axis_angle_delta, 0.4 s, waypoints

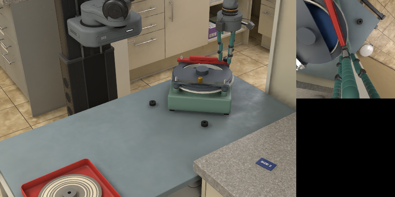R 511 366 147, 0 0 -100, -96 29 0, 34. Base. Camera 1741 -799 993, -72 45 -53, 55 84 -3

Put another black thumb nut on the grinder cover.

position: -0.9 0.1 2.8; rotation: 0.00 0.00 1.00 25.1; gripper: 3.4
